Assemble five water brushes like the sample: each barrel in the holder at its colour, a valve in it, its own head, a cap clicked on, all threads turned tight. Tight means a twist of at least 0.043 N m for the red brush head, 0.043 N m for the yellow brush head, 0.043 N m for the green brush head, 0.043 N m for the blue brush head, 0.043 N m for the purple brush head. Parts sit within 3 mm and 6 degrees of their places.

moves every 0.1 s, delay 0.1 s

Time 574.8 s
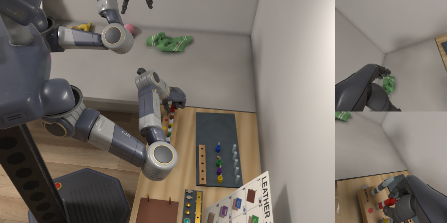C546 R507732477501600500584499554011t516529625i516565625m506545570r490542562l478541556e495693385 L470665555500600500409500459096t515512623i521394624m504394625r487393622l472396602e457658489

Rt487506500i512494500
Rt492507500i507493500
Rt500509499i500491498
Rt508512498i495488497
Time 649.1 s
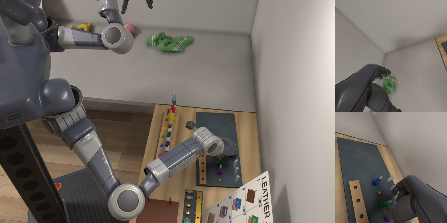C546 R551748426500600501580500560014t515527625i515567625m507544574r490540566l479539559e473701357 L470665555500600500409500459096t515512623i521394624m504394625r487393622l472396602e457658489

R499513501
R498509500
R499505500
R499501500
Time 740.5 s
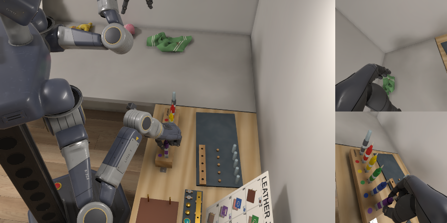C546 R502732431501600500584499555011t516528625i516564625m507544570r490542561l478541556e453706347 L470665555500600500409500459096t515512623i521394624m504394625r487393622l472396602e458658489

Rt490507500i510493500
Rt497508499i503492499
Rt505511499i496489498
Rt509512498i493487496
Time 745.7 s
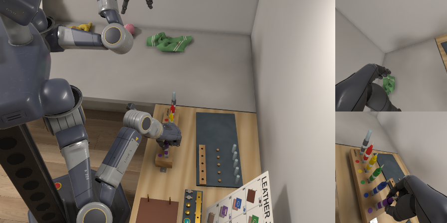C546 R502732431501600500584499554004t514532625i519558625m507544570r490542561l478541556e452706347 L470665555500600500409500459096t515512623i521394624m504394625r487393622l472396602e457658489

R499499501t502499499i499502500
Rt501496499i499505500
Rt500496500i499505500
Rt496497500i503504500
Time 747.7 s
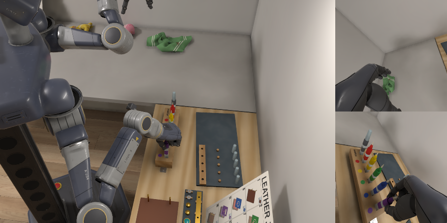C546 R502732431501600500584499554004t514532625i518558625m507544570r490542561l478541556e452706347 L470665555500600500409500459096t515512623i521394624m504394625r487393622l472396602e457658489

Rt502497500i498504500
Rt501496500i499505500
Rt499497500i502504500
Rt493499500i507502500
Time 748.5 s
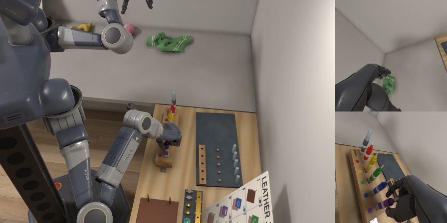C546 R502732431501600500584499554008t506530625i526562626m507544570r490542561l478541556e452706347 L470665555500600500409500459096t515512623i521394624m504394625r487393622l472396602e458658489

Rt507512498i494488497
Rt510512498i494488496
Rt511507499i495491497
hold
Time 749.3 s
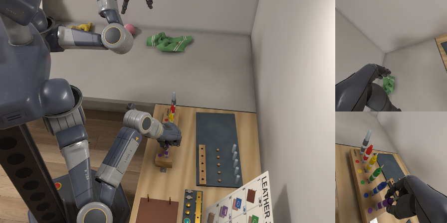C546 R502732431501600500584499554002t509534625i524557626m507544570r490542561l478541556e452706347 L470665555500600500409500459096t515512623i521394624m504394625r487393622l472396602e457658489

Rt509512496i496489496
Rt508513496
hold
Rt502499500i499502500
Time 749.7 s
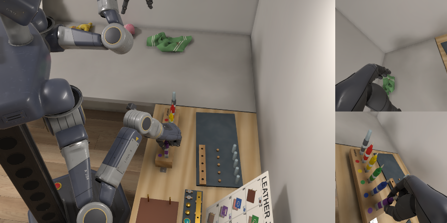C546 R502732431501600500584499554004t515532625i518559625m507544570r490542561l478541556e452706347 L470665555500600500409500459096t515512623i521394624m504394625r487393622l472396602e457658489

Rt501496500i499505500
Rt499496500
Rt495497500i503503500
Rt489501500i509499500
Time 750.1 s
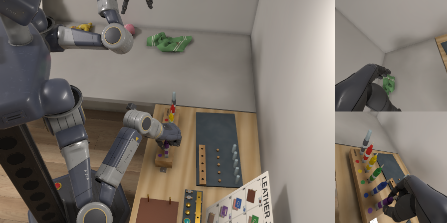C546 R502732431501600500584499554010t517529625i516563626m507544570r490542561l478541556e452706347 L470665555500600500409500459096t515512623i521394624m504394625r487393622l472396602e457658489

Rt487504500i513496500
Rt490507499i510494499
Rt497508499i503492499
Rt505511499i496489498
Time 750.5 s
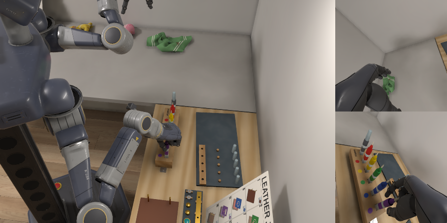C546 R502732431501600500584499554006t504531625i528560626m507544570r490542561l478541556e452706347 L470665555500600500409500459096t515512623i521394624m504394625r487393622l472396602e458658489

Rt509512498i493487496
Rt511508499i495491497
hold
Rt511507498i496492496
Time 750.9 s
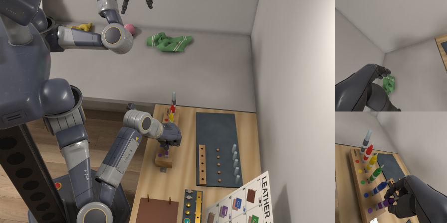C546 R502732431501600500584499554000t505537624i526555625m507544570r490542561l478541556e452706347 L470665555500600500409500459096t515512623i521394624m504394625r487393622l472396602e458658489

Ri495491496
Rt510509497i494491496
Rt510511496
Rt510512496i496489496
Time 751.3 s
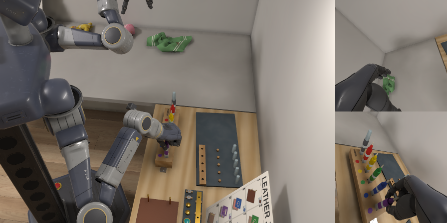C546 R502732431501600500584499554002t510533625i523557625m507544570r490542561l478541556e452706347 L470665555500600500409500459096t515512623i521394624m504394625r487393622l472396602e457658489

Ri497489496
Rt507514496
Rt503500500i498501500
Rt502497500i499504500
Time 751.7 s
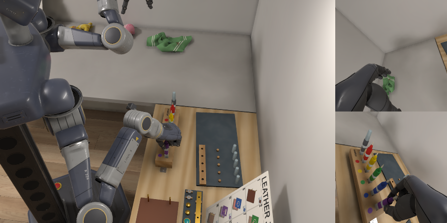C546 R502732431501600500584499554005t516532625i517559626m507544570r490542561l478541556e452706347 L470665555500600500409500459096t515512623i521394624m504394625r487393622l472396602e457658489

Rt501496499i499505499
Rt498497499i502504499
Rt491499500i507501500
Rt487503500i512497500
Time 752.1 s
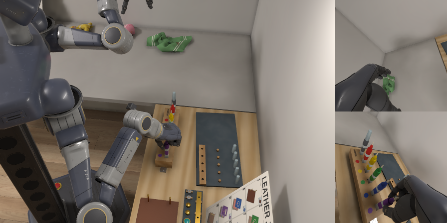C546 R502732431501600500584499554010t517528624i516563625m507544570r490542561l478541556e452706347 L470665555500600500409500459096t515512623i521394624m504394625r487393622l472396602e457658489

Rt487506500i511494500
Rt494508500i506493500
Rt502510499i499491498
Rt508512498i494488497
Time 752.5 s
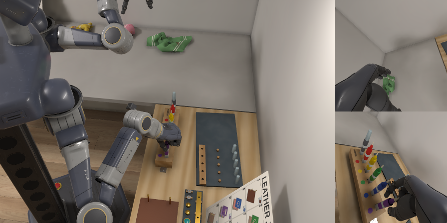C546 R502732431501600500584499554004t503533625i529559625m507544570r490542561l478541556e452706347 L470665555500600500409500459096t515512623i521394624m504394625r487393622l472396602e458658489

Rt510511498i494488496
Rt511506499i495491497
Rt511507499
Rt511508498i495491496
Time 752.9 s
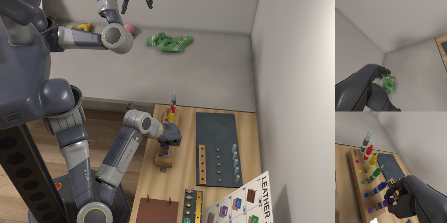C546 R502732431501600500584499554000t506537624i526555625m507544570r490542561l478541556e452706347 L470665555500600500409500459096t515512623i521394624m504394625r487393622l472396602e458658489

Ri495491496
Rt510510496i494491495
Rt510511496
Ri496489496
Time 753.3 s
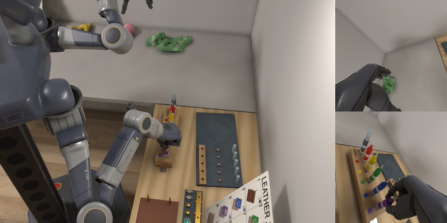C546 R502732431501600500584499554003t510533625i522557625m507544570r490542561l478541556e452706347 L470665555500600500409500459096t515512623i521394624m504394625r487393622l472396602e457658489

Rt508513495
hold
Rt502498500i499503500
Rt500495500i499505500
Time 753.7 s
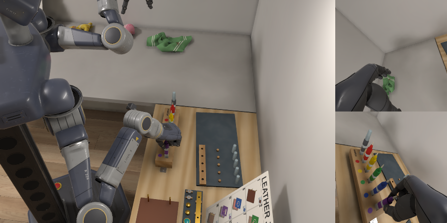C546 R502732431501600500584499554004t517532624i516559626m507544570r490542561l478541556e452706347 L470665555500600500409500459096t515512623i521394624m504394625r487393622l472396602e457658489

Rt498495500i500505500
R499500501t494498500i505503500
Rt489502500i511499500
Rt487506500i513495500
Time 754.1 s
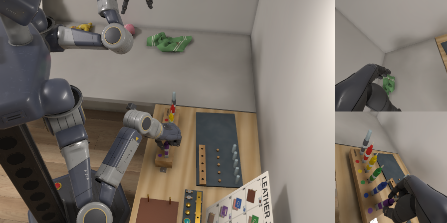C546 R502732431501600500584499554011t515528624i517564625m507544570r490542561l478541556e452707347 L470665555500600500409500459096t515512623i521394624m504394625r487393622l472396602e457658489

Rt491507500i509493500
Rt498509500i501492499
Rt506511499i495489497
Rt510512498i493487496
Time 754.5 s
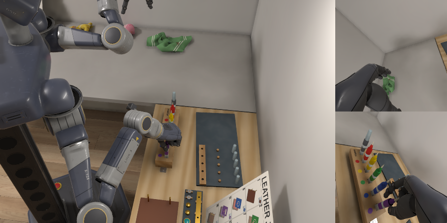C546 R502732431501600500584499554001t503534625i529557625m507544570r490542561l478541556e452707347 L470665555500600500409500459096t515512623i521394624m504394625r487393622l472396602e457658489

Rt511507499i495491497
hold
Rt510507498i495491496
Rt510509497
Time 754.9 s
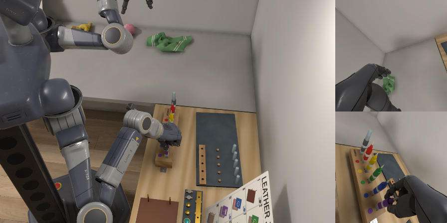C546 R502732431501600500584499554000t507536625i526556626m507544570r490542561l478541556e452707347 L470665555500600500409500459096t515512623i521394624m504394625r487393622l472396602e458658489

Rt510510496i495491495
Rt510511496i495490495
R498499500t510512496
Ri497489496
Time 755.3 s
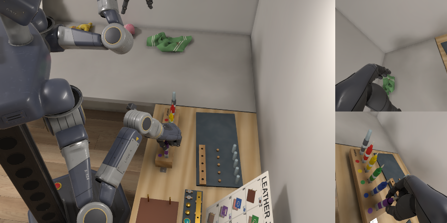C546 R502732431501600500584499554003t512533625i521558625m507544570r490542561l478541556e452707347 L470665555500600500409500459096t515512623i521394624m504394625r487393622l472396602e457658489

hold
Rt502499499i498502500
Rt502496499i499505500
Rt501495499i499506500
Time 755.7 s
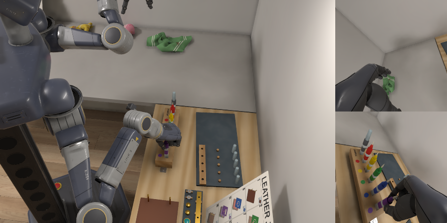C546 R502732431501600500584499555005t516532625i516559625m507544570r490542561l478541556e452707347 L470665555500600500409500459096t515512623i521394624m504394625r487393622l472396602e457658489

Rt497497500i503504500
Rt491500500i509500500
Rt487504500i512496500
R499500500t488506500i511494500
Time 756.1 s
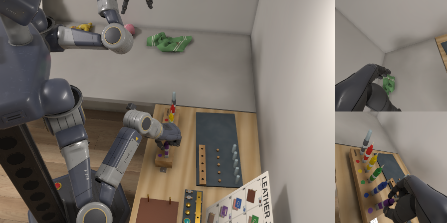C546 R502732431501600500584499554011t513528624i519564625m507544570r490542561l478541556e452707347 L470665555500600500409500459096t515512623i521394624m504394625r487393622l472396602e457658489

Rt496508500i505493500
Rt504510499i498490498
Rt509513498i493487496
Rt511508499i494490497
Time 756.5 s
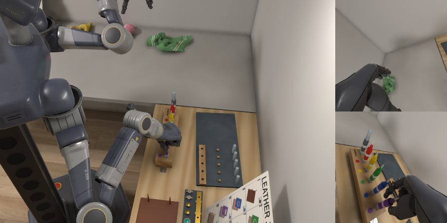C546 R502732431501600500584499554000t504536624i528556625m507544570r490542561l478541556e452707347 L470665555500600500409500459096t515512623i521394624m504394625r487393622l472396602e458658489

Ri495492497
hold
Rt510509498i495491496
Rt510509497
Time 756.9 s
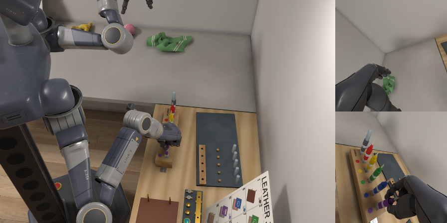C546 R502732431501600500584499554000t507535625i525556626m507544570r490542561l478541556e452707347 L470665555500600500409500459096t515512623i521394624m504394625r487393622l472396602e457658489

Rt511510496i495490495
Rt512511496i496490495
Ri496489496
hold
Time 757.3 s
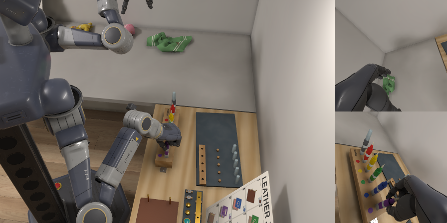C546 R502733431501600500584499555003t509533624i520558625m507544570r490542561l478541556e452707347 L470665555500600500409500459096t515512623i521394624m504394625r487393622l472396602e458658489

Rt508500500i497502500
Rt507497500i498504500
Rt506495500i499506500
Rt500496500i501505500
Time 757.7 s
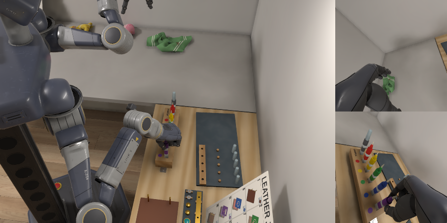C546 R502732431501600500584499555006t515531624i516560625m507544570r490542561l478541556e452707347 L470665555500600500409500459096t515512623i521394624m504394625r487393622l472396602e458658489

Rt493499500i506502500
Rt488503500i511498500
Rt487506500i512494500
Rt492507500i507493500
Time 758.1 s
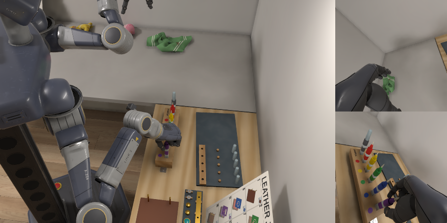C546 R502732431501600500584499554011t511528625i522563625m507544570r490542561l478541556e452707347 L470665555500600500409500459096t515512623i521394624m504394625r487393622l472396602e457658489

Rt500509499i500491498
Rt508512499i495488497
Rt510512498i494488496
Rt510507499i495492497
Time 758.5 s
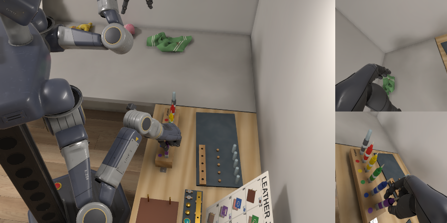C546 R502732431501600500584499554000t504536624i528555625m507544570r490542561l478541556e452707347 L470665555500600500409500459096t515512623i521394624m504394625r487393622l472396602e457658489

Rt510507499
Rt510508498i495491496
Rt511509497i495491496
hold
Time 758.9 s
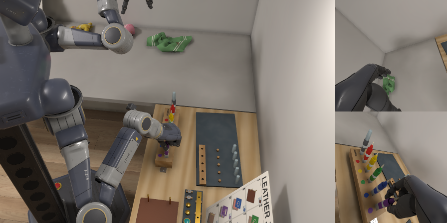C546 R502732431501600500584499555000t507535625i525556625m507544570r490542561l478541556e452707347 L470665555500600500409500459096t515512623i521394624m504394625r487393622l472396602e458658489

Rt512510496i496490495
Rt512511496i496490496
hold
hold
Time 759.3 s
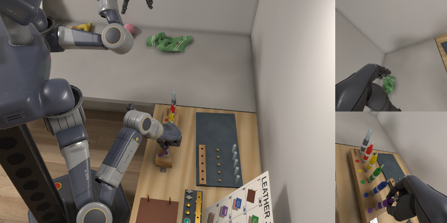C546 R502733431501600500584499555002t509534624i519557625m507544570r490542561l478541556e452707347 L470665555500600500409500459096t515512623i521394624m504394625r487393622l472396602e457658489

Rt505495501i498505501
Rt504492501i498509501
Rt503492501i499509501
Rt498495500i504505500
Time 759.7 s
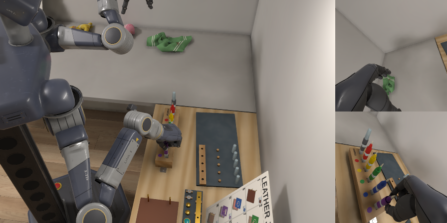C546 R502733431501600500584499554004t515532624i516559625m507544570r490542561l478541556e452707347 L470665555500600500409500459096t515512623i521394624m504394625r487393622l472396602e458658489

Rt491500500i510500500
Rt487505500i513496500
Rt490507500i510494500
Rt497508500i503492499
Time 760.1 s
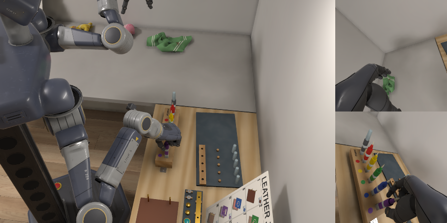C546 R502732431501600500584499555009t508529624i525563625m507544570r490542561l478541556e452707347 L470665555500600500409500459096t515512623i521394624m504394625r487393622l472396602e457658489

Rt505511499i496489498
Rt509512498i493487496
Rt510508499i494491497
Rt510507499
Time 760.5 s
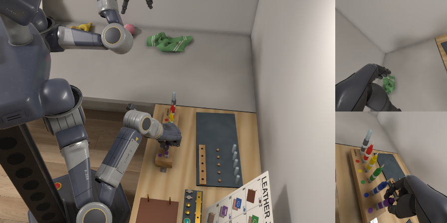C546 R502732431501600500584499554000t505537624i527555625m507544570r490542561l478541556e452707347 L470665555500600500409500459096t515512623i521394624m504394625r487393622l472396602e457658489

Rt511507498
Rt511509497i496491496
Rt511509497i495491496
Rt512510497i495490496
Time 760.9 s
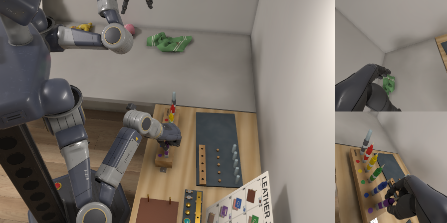C546 R502732431501600500584499555000t507535624i524556625m507544570r490542561l478541556e452707347 L470665555500600500409500459096t515512623i521394624m504394625r487393622l472396602e458658489

Rt512511497i496490496
Ri497489496
hold
Rt508509497i499490496
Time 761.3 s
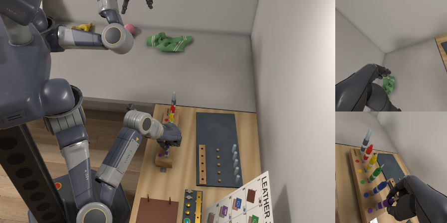C546 R502733431501600500584499555001t509535624i519557625m507544570r490542561l478541556e452707347 L470665555500600500409500459096t515512623i521394624m504394625r487393622l472396602e457658489

Rt506502499i499498499
Rt506493500i499506500
Rt505491501i499508501
hold
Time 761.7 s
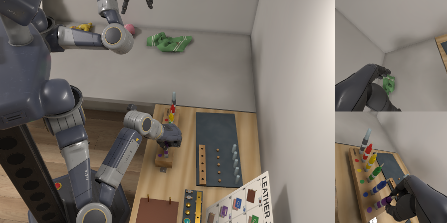C546 R502733430501600500584499554002t513534624i516557625m507544570r490542561l478541556e452707347 L470665555500600500409500459096t515512623i521394624m504394625r487393622l472396602e458658489

Rt501497500
Ri500502500
Rt499500500i501501500
Ri500501500m500500501
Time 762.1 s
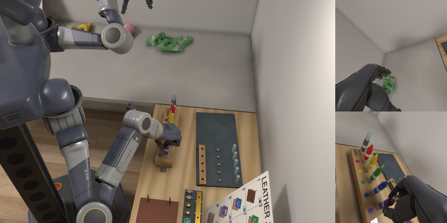C546 R502732431501600500584499555012t517527624i515564626m507544570r490542561l478541556e452707347 L470665555500600500409500459096t515512623i521394624m504394625r487393622l472396602e457658489

Rt498501500m499500502r500498503l500499502
Ri499501500l501498503
Rt499499500i499503500m499500502r500498503
Rm500500502r500500502l500500502
Rr500500502l500500501
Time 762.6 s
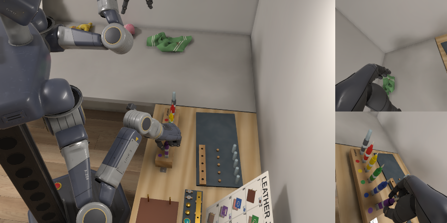C546 R502732431501600500584499554013t515527624i515566626m506544572r490540565l479539559e452707347 L470665555500600500409500459096t515512623i521394624m504394625r487393622l472396602e457658489

R499493501m500500501
R499485501m500499501
R499476500
R502470501t500503500i500497500
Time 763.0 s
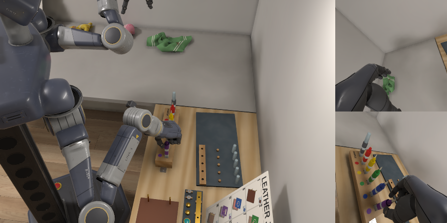C546 R502728431501600500584499554014t515527624i515567626m506544574r490540566l479539559e454705347 L470665555500600500409500459096t515512623i521394624m504394625r487393622l472396602e457658489

R515471504t500505499i500495499r500500499
R531477507499499501500t500502500i500497500r499500500e534478508
R543490508t500503499i500496499r500500499e530484511
R549502509500499500500t500499500i500501500r500500501e523494513
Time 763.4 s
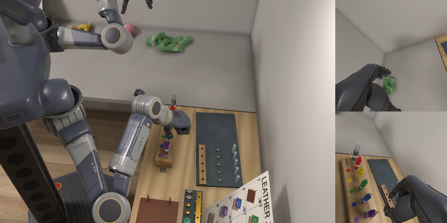C546 R511717433500600499583500555009t515530624i515564625m506543574r490540566l479539559e465698349 L470665555500600500409500459096t515512623i521394624m504394625r487393622l472396602e457658489

R549511509501498499500i500501500e518501515
R548515509500498499500t500499501e518501516
R547519509e519501518
R547520509500499499500e518501519
